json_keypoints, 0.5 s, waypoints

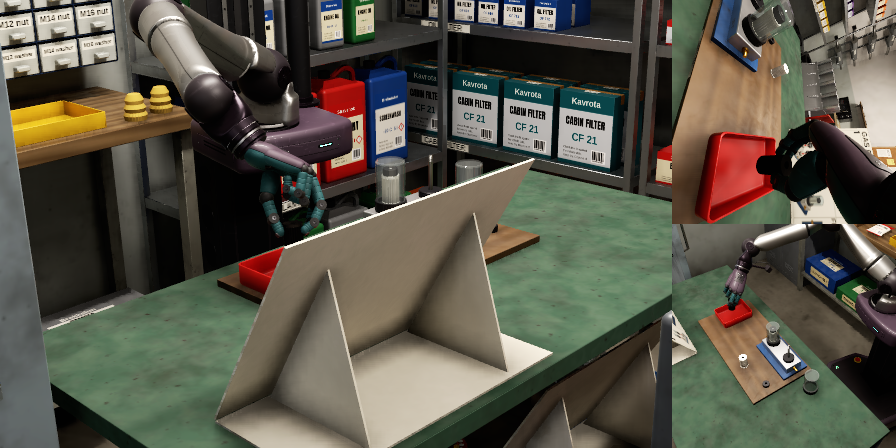R 656 -271 107, 44 -20 -88, 42 91 0, 23, tips 15 26 124, 24 64 125, 6 63 125, -10 43 56, -22 42 51. Base. Camera 1927 -962 629, -81 49 -34, 53 85 -3
{"arm": {"points": [603.7, -247.6, 212.4, 647.3, -290.7, 107.0, 665.2, -251.6, 107.2], "thumb": [15.4, 25.7, 124.1], "index": [24.0, 64.0, 125.0], "middle": [6.0, 63.5, 125.4], "ring": [-10.4, 42.9, 55.9], "little": [-22.1, 42.1, 50.7]}, "base": [0.0, 0.0, 0.000]}

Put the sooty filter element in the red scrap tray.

{"arm": {"points": [602.2, -246.6, 182.4, 648.7, -283.0, 77.1, 660.4, -257.2, 77.1], "thumb": [15.5, 35.1, 122.0], "index": [23.4, 60.0, 123.9], "middle": [5.9, 58.3, 123.4], "ring": [-10.7, 42.4, 55.7], "little": [-21.6, 41.6, 51.0]}, "base": [0.1, -0.2, 0.000]}
